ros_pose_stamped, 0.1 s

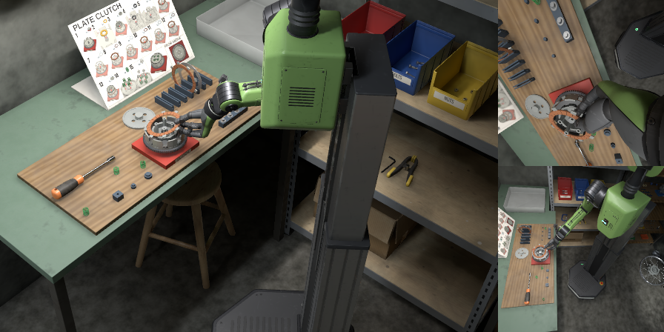R 364 -312 972, 94 -17 -28, -29 -6 -95, 0, tips 15 41 124, 24 54 125, 5 53 125, -10 43 55. Base. Camera 166 1281 2317, -1 -73 -69, -100 -2 4
pose: {position: {x: 0.3637, y: -0.3120, z: 0.9722}, orientation: {x: -0.545, y: 0.585, z: -0.482, w: 0.359}}
gripper: {position: 0.0000}
thumb: {thumb_x: 0.0149, thumb_y: 0.0405, thumb_z: 0.1243}
index: {index_x: 0.0235, index_y: 0.0535, index_z: 0.1253}
middle: {middle_x: 0.0049, middle_y: 0.0528, middle_z: 0.1245}
ring: {ring_x: -0.0099, ring_y: 0.0429, ring_z: 0.0554}
base: {forward: 0.0000, left: 0.0000, turn_left: 0.000}

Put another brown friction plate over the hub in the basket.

pose: {position: {x: 0.3647, y: -0.3120, z: 0.9631}, orientation: {x: -0.550, y: 0.580, z: -0.481, w: 0.359}}
gripper: {position: 0.0006}
thumb: {thumb_x: 0.0179, thumb_y: 0.0600, thumb_z: 0.1167}
index: {index_x: 0.0212, index_y: 0.0429, index_z: 0.1207}
middle: {middle_x: 0.0058, middle_y: 0.0437, middle_z: 0.1196}
ring: {ring_x: -0.0099, ring_y: 0.0429, ring_z: 0.0553}
